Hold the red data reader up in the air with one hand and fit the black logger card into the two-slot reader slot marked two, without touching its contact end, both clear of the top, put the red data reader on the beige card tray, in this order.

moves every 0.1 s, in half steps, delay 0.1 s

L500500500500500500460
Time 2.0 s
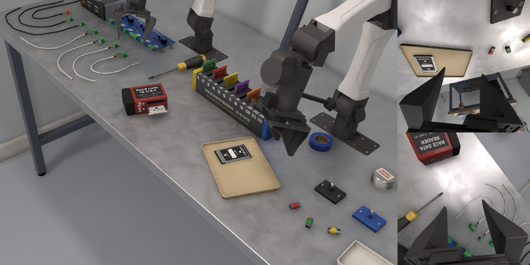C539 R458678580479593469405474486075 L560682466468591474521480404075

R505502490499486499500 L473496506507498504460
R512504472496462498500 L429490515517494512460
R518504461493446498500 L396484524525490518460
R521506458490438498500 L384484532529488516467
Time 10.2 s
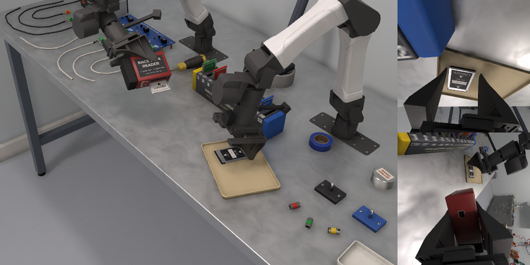C539 R481673537557558442529420448049 L540705489474597496528503404067

hold
L500504500500502500460
L500504500500502500460
L500504503501500501460
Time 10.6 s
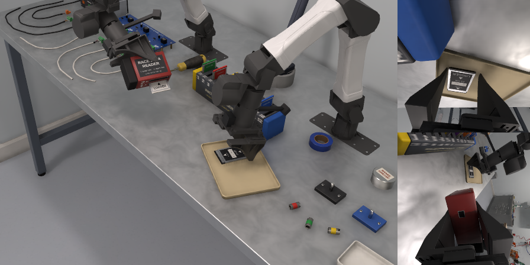C539 R481673537557558442529420448049 L540705489475597496528503404053

L500504503501500501490
L500506503501500499490
L500506503501500499490
L499492501
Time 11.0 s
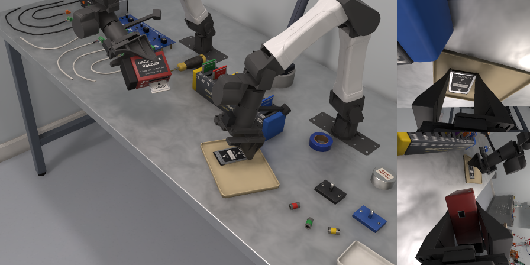C539 R481673537557558442529420448049 L540706489474597496528503404053

L497472503503502500500
L486458505506512503500
L470460509508528506500
L453468514511546509500
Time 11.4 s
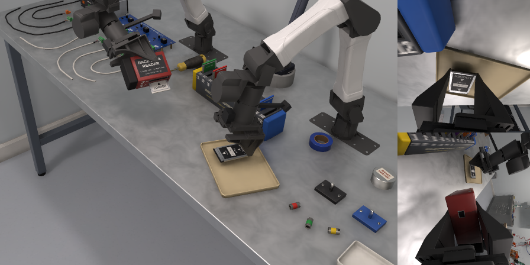C539 R481673537557558442529420448049 L539701489474596499523505403053

L441478519515562513500
L431484523516570517500
L426486526516572523500
L423488526516572526500
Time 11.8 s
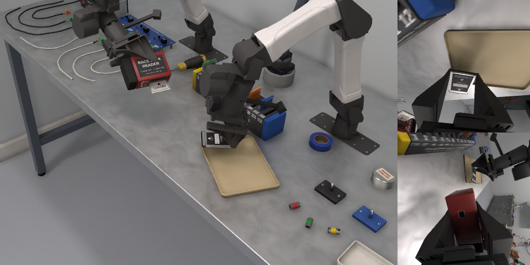C539 R481673537557558442529420448049 L528697493468593519483514403053

L421488527515572530500
L420490529515570533500
L421488533514568539500
L418486536514564541500
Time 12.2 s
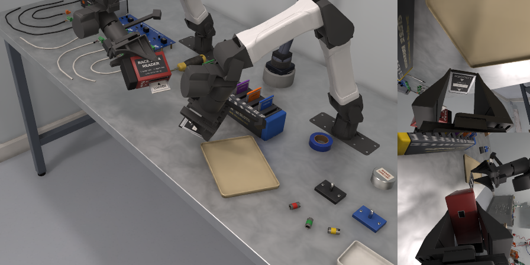C539 R481673537557558442529420448049 L513695498465583543439515422053

L417484537514562544500
L424480539513554543500
L436474543510544537500
L451470547508530526500
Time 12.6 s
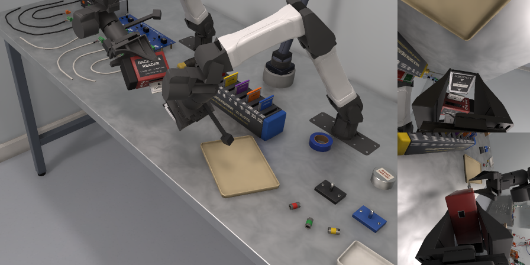C539 R481673537557558442529420448049 L498691505464569563413499451053

L463468548505516511500
L475472540
L488482525501502501500
hold
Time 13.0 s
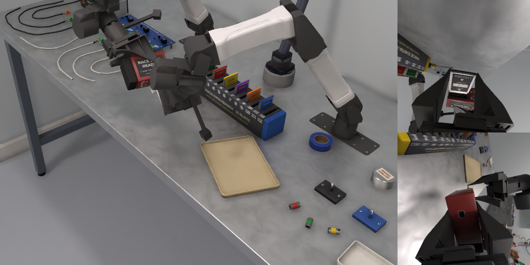C539 R481673536557558442529420448049 L492686512465564568409492460053

L498498504
hold
hold
L489492497497502503500
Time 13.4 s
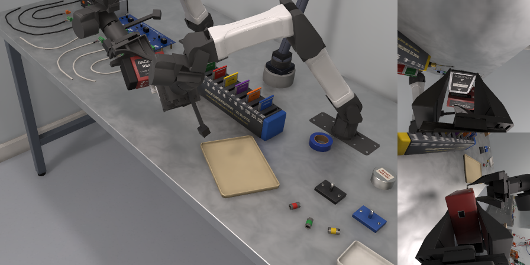C539 R481673537557558442529420448049 L491686513465564568409492460053

L479486492493504504500
L482488492
hold
hold
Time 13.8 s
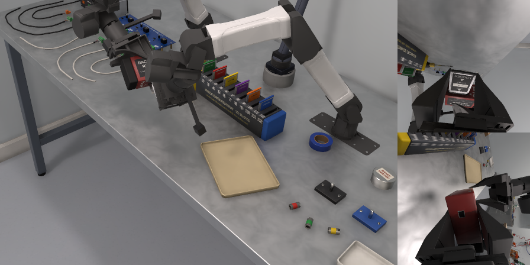C539 R481673536557558442529420448049 L489684512465566567408489462053

L500500500
hold
L498500504
L495496510
L492488521503502503500
L488480531504504504500
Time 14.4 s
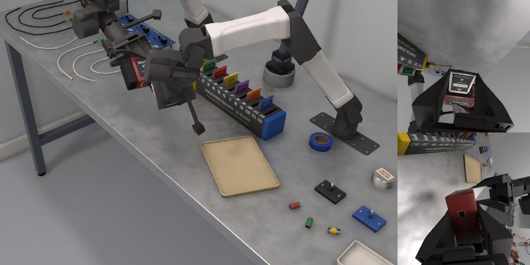C539 R481673537557558442529420448049 L488684512465566567408490462053

L488480525
L494486514504502502500
R504486496
R504486496
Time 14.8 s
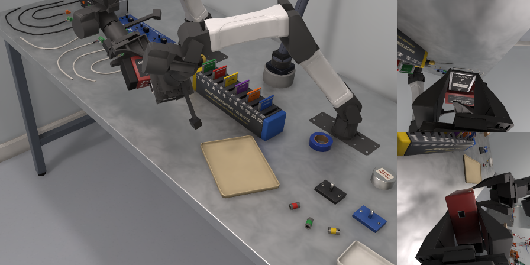C539 R481673537557558442528419448049 L487681516465565568408489463053

L497494508
R503490494 L495486518507502502500
R504492493494498497500 L494476528510502502500
R504494493 L489470535511502503500
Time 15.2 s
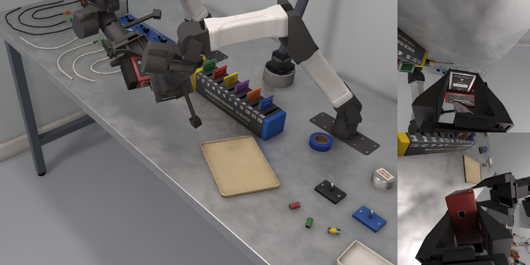C539 R481673536557558442528420448049 L487680517466565568408490463053

L486468541510504505500
R503494494 L488468539510504505500
L488466539511506506500
R503498494494498500500 L490464542514510509500
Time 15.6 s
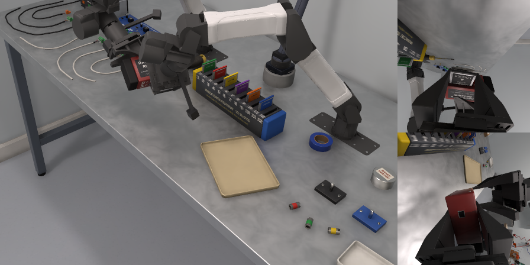C539 R482673536558558442528419448049 L485677522465563569408490463053

R503500492 L491456549518514513500
R500504489494498503500 L490446559524516516500
R499508487494498505500 L487438570531520521500
R496512484 L485426580536526527500
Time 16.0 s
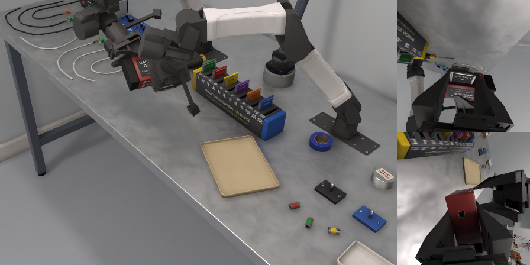C539 R483673537559557443527419448049 L485675524466564570407491463053

R495518483494496508500 L483416593542528530500
R493520481494496511500 L481402603546532534500
R491522479 L478396608550536538500
L477396607551536540500
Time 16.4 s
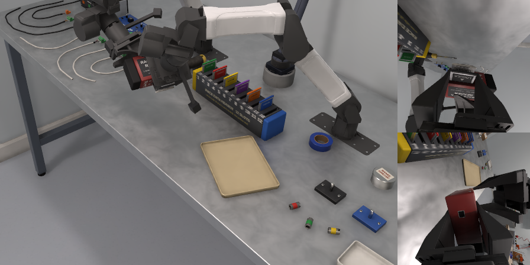C539 R484673537561556444525419447048 L486674526468563570407494463053

hold
R485526476
R485526476 L476398603
R485524476 L476402600548534542500
R484518480 L476420580540530537500
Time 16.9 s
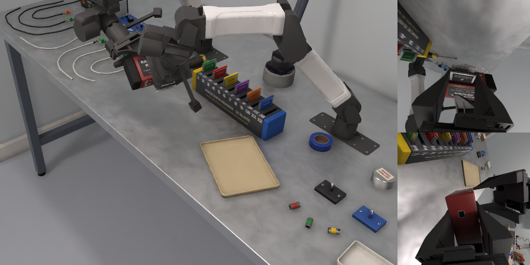C539 R484673537561556444525419447048 L486674526468564570407494463053

R484512483491500514500 L477442557530522529500
R485506484491502511500 L481464535519514523500
R483502485 L481486512509508516500
R485494490493502507500 L485506490498500507500
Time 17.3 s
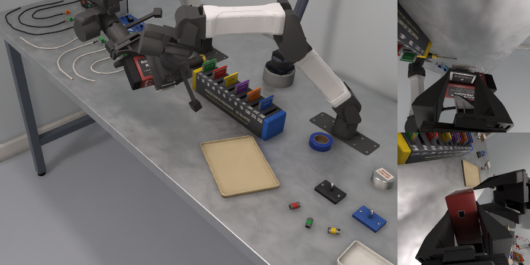C539 R483673537560556443526419448048 L486675525468565569407493463053

R489486494491504503500 L490520471490494501500
L494524470490494498500
L499520479492494497500
hold
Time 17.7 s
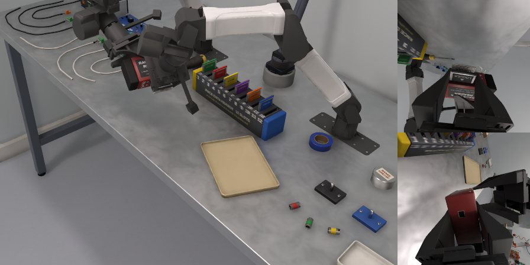C539 R481673537557557441528419448048 L484676522466566567408491462053

L505514485
L506512486493496493522
L504506493496496496500
R507482496495498494500 L504498499500498497500
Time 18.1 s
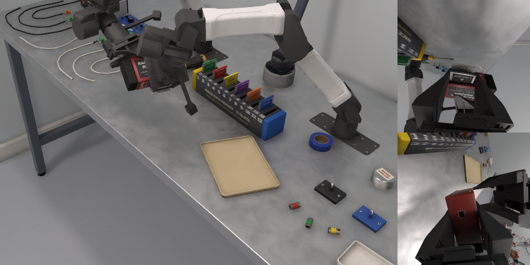C539 R481674537557558441528419448048 L484677522466566567408490462066

R509484495 L506498492501500501500
R509484492495500494500 L513498476503500503500
R519486482493502493500 L531502457501498501500
R535490470490502493500 L546504441500494500500
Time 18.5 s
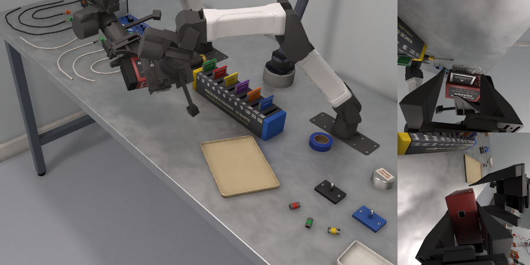C539 R481674536557558442529420448048 L486677519465565567408490461075

R555492451487504493500 L562504428500486500500
R571494436486506491500 L570504423500480500500
R581494426483506491500 L579502420500478500500
R586496422483506491500 L583504419500478500500
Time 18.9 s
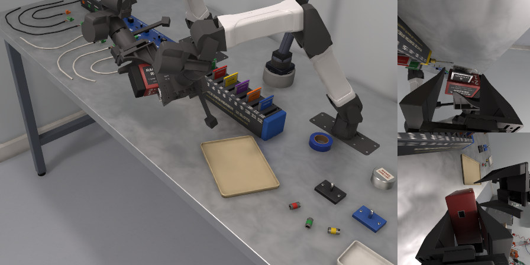C539 R489676529555557438527418449048 L496677507460566564411491454075

R590496421483504491500 L589504419500476500500
R591494422483504491500 L590504421499476501500
R591494422483502491500 L589502422499476501500
R592492419482502492500 L589502419500478500500
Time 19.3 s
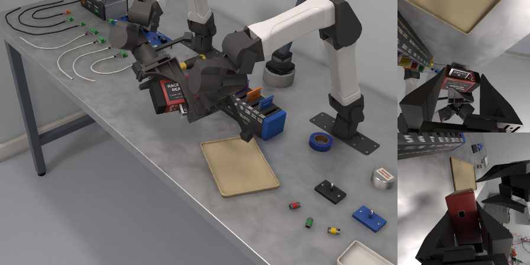C539 R506679513552551431521415453048 L514679490450566556421491440075

R590492421480502494500 L586506419501478501500
R589494422482502495500 L587508418500476500500
R587494423482502495500 L589506419500476500500
R587492423482504495500 L589504419500476500500
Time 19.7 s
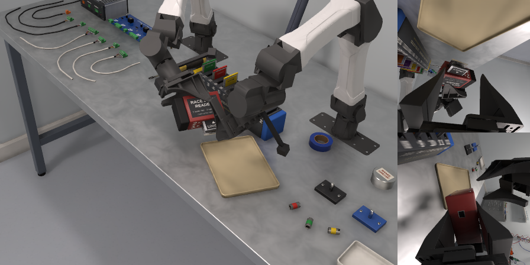C539 R521681499550546426517412456048 L531680474443567547431491429075

R584490423479504495500 L587504421500476500500
R583490422479504495500 L586504422500476500500
R579492420479502495500 L580504427501478501500
R572496421480502497500 L570502437501482501500
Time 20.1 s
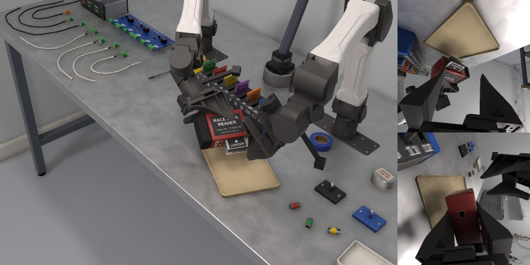C539 R536685486547541422513409460048 L547681459436567537442491419075

R553504428482500498500 L548502458500488500500
R536508439 L525500477500494500500
R518498458484498498500
R511482476
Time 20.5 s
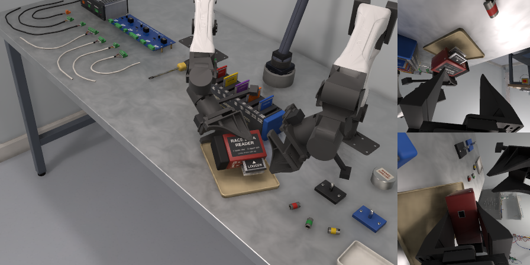C539 R545691475546540420513409462048 L555681452434567533448491415075

hold
hold
R497470500486500497500
R493474510490502495500
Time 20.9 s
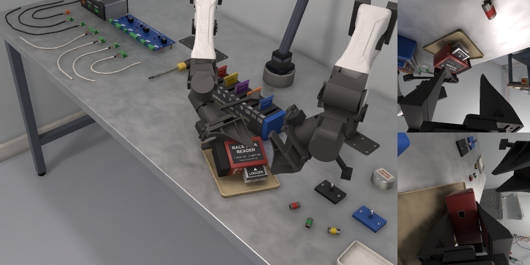C539 R545693474545540420512408462048 L555681452434567533448491415075

R495482513
R500486503492500497500
R501494499494498500500
R501500499497498500500
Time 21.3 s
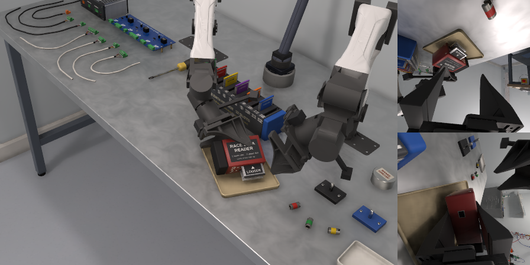C539 R544694477545540420511409460048 L555681452434567533448491415075

R501500499
R500500497497500500500
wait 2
R499498499499500501526
hold
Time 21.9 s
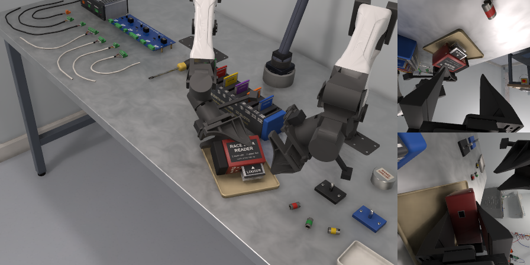C539 R544694477545540420511409461053 L555681452434567533448491415075

hold
hold
R499508501504502499500
R499510501513502502500
R497512500523502504500
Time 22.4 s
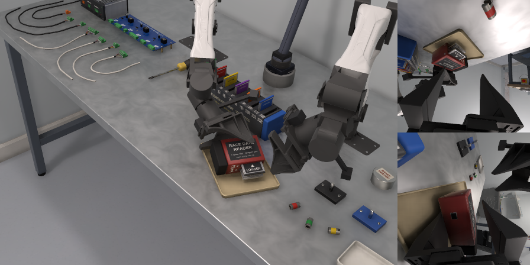C539 R544693477545539420512408462074 L555681452434567533448491415075

R497512500527500505500
R499508501527500505500
R499504499525500506500
R499500499524502505500
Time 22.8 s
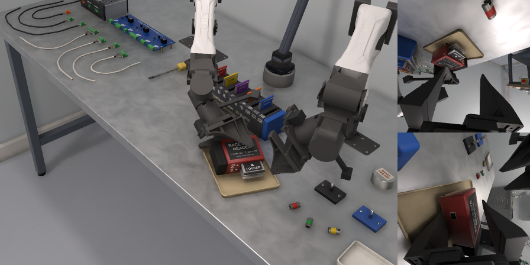C539 R544696477544554428515417447075 L555681452434567533448491415075

R494498503518502505500
R491496508514500503500
R491498517
R488498519503500500500
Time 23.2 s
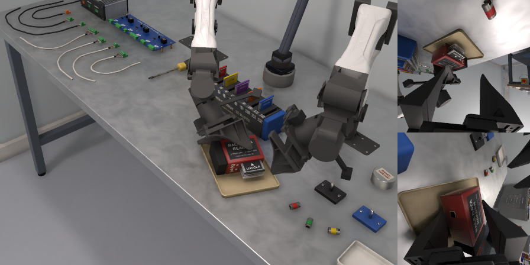C539 R543696478541564435518425437075 L555681452434567533448491415075

R485496522503500500500
R482492522503500500500
R479480525506500500500
R475470532510500502500
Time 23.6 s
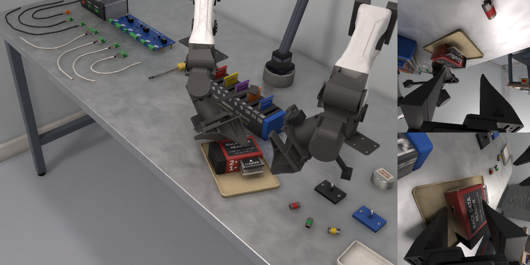C539 R540696483541566437518426435074 L555681452434567533448491415075

R465454547514498503500
R452440559515498505500
R441430569517500503500
R443430570517500503500
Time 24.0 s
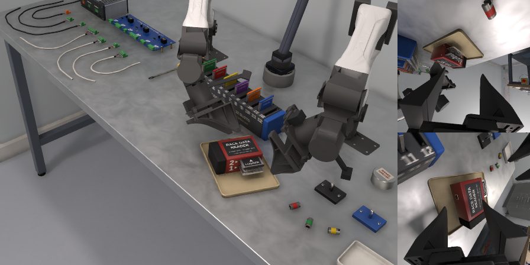C539 R532687492539572443520433429074 L555681452434567533448491415075

R459450553
R481474526
R496492507501500501500
hold
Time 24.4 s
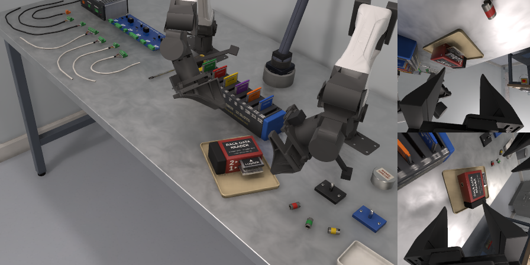C539 R526680500539576448521438424074 L555681452434567533448491415075

hold
hold
R500498500
hold
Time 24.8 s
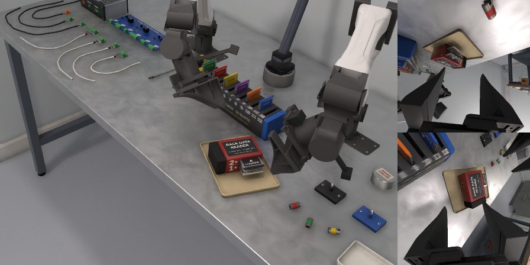C539 R526679500538576448521438424074 L555681452434567533448491415075

hold
hold
hold
hold
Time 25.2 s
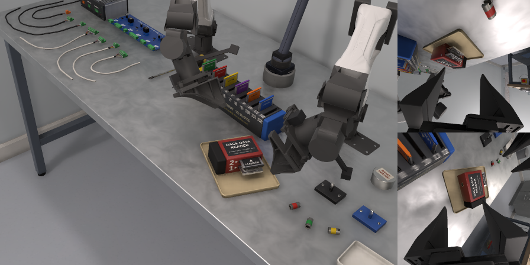C539 R526679500538576448521438424074 L555681452434567533448491415075

done
